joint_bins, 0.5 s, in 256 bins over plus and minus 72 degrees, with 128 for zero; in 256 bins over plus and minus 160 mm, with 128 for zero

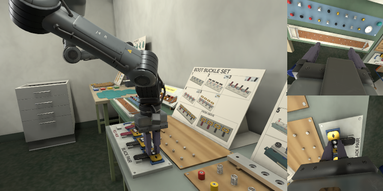R joints -25 38 -3 88 -48 -44 -31, 217 -424 839, 0 0 -100, -100 0 0, 18. L joints -13 -2 9 113 3 -100 -12, 350 302 1001, 0 0 -100, 0 -100 0, 94. Torso joints 674. Base. Camera 28 -944 1130, 31 93 -20, 94 -33 -7

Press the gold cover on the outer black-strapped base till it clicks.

120 132 138 145 113 125 143 157 128 128 128 128 128 128 128 255 129 128 128 128
